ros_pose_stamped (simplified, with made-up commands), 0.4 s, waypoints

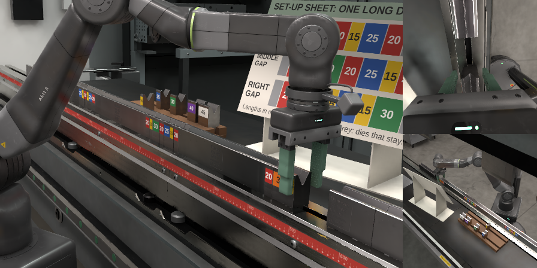R 147 -628 64, 0 0 -100, -90 43 0, 55. Base. Camera -598 -863 339, 84 47 -25, 50 -87 3
pose: {position: {x: 0.1465, y: -0.6278, z: 0.0638}, orientation: {x: -0.533, y: 0.846, z: 0.001, w: 0.002}}
gripper: {position: 0.0548}
base: {forward: 0.0000, left: 0.0000, turn_left: 0.000}

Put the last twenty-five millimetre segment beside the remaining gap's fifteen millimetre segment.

pose: {position: {x: 0.1612, y: -0.6087, z: 0.1096}, orientation: {x: -0.533, y: 0.846, z: 0.000, w: 0.001}}
